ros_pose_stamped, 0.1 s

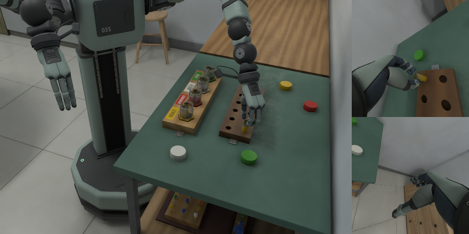R 492 -264 231, 0 0 -100, 100 0 0, 81, tips 13 -10 103, 18 89 104, 3 90 105, -11 90 102. L 633 226 75, -1 0 -100, -98 18 1, 23, tips 13 -22 105, 20 -57 105, 5 -57 105, -9 -34 55. Base. Camera 1187 -352 667, -68 40 -61, 48 87 3
right_pose: {position: {x: 0.4924, y: -0.2642, z: 0.2312}, orientation: {x: -0.707, y: -0.707, z: 0.001, w: 0.001}}
right_gripper: {position: 0.0806}
right_thumb: {thumb_x: 0.0125, thumb_y: -0.0103, thumb_z: 0.1033}
right_index: {index_x: 0.0178, index_y: 0.0890, index_z: 0.1043}
right_middle: {middle_x: 0.0033, middle_y: 0.0896, middle_z: 0.1053}
right_ring: {ring_x: -0.0106, ring_y: 0.0899, ring_z: 0.1022}
left_pose: {position: {x: 0.6335, y: 0.2255, z: 0.0747}, orientation: {x: 0.641, y: -0.768, z: -0.003, w: 0.001}}
left_gripper: {position: 0.0226}
left_thumb: {thumb_x: 0.0128, thumb_y: -0.0218, thumb_z: 0.1047}
left_index: {index_x: 0.0199, index_y: -0.0570, index_z: 0.1054}
left_middle: {middle_x: 0.0052, middle_y: -0.0571, middle_z: 0.1055}
left_ring: {ring_x: -0.0086, ring_y: -0.0338, ring_z: 0.0552}
base: {forward: 0.0000, left: 0.0000, turn_left: 0.000}

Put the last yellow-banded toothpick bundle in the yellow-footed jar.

right_pose: {position: {x: 0.4922, y: -0.2642, z: 0.2313}, orientation: {x: -0.707, y: -0.707, z: 0.000, w: 0.001}}
left_pose: {position: {x: 0.6331, y: 0.2257, z: 0.0693}, orientation: {x: 0.640, y: -0.768, z: -0.002, w: 0.001}}
left_gripper: {position: 0.0130}
left_thumb: {thumb_x: 0.0128, thumb_y: -0.0268, thumb_z: 0.1047}
left_index: {index_x: 0.0199, index_y: -0.0520, index_z: 0.1054}
left_middle: {middle_x: 0.0052, middle_y: -0.0510, middle_z: 0.1055}
left_ring: {ring_x: -0.0087, ring_y: -0.0338, ring_z: 0.0545}
base: {forward: -0.0001, left: 0.0002, turn_left: 0.000}
